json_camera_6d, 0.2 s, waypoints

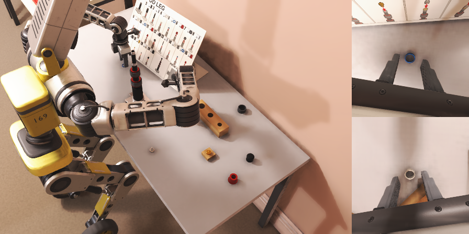R 39 -34 1495, 0 62 79, 4 -79 62, 42. L -246 -264 1682, -1 62 79, 45 70 -55, 42. Base. Camera 1186, 0 -62 -78
{"right": {"position": [0.039, -0.034, 1.495], "rotation": [-0.999, -0.032, 0.030, 0.044, -0.785, 0.618], "gripper": 0.042}, "left": {"position": [-0.246, -0.264, 1.682], "rotation": [0.893, -0.350, 0.283, 0.450, 0.705, -0.549], "gripper": 0.042}, "base": [0.000, 0.000, 0.000]}

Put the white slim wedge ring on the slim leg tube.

{"right": {"position": [0.039, -0.023, 1.507], "rotation": [-0.999, -0.033, 0.030, 0.044, -0.785, 0.618], "gripper": 0.042}, "left": {"position": [-0.246, -0.264, 1.682], "rotation": [0.893, -0.350, 0.283, 0.450, 0.705, -0.549], "gripper": 0.042}, "base": [0.000, 0.000, 0.000]}
